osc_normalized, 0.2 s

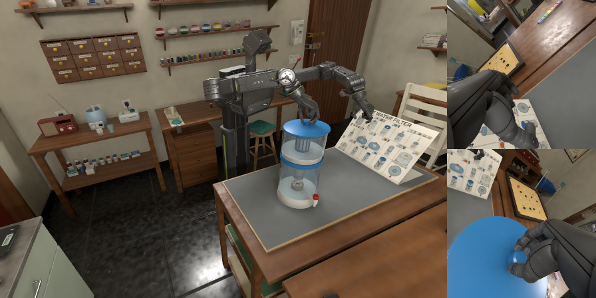R 574 -180 1175, 4 -5 -100, 85 53 1, 18, tips 13 22 104, 20 51 105, 4 55 104, -8 36 47, -18 35 43. L 631 211 1064, 0 -1 -100, -97 26 0, 34, tips 13 -7 93, 13 -71 93, 5 -37 62, -8 -34 56, -18 -33 50. Base. Camera 1044 -946 1570, -70 50 -52, 61 79 -7

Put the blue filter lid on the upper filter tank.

[-0.017, 0.004, 0.033, 0.000, 0.000, 0.000, 0.91, 0.000, 0.000, 0.000, 0.000, 0.000, 0.000, 0.000, 0.000, 0.000, 0.000, 0.000, 0.000, 0.000, 0.000, 0.000, 0.002, 0.000, -0.001, 0.000, 0.000, 0.000, 0.15, 0.000, 0.000, 0.000, 0.000, 0.000, 0.000, 0.000, 0.000, 0.000, 0.000, 0.000, 0.000, 0.000, 0.000, 0.000, 0.000, 0.000, 0.000]
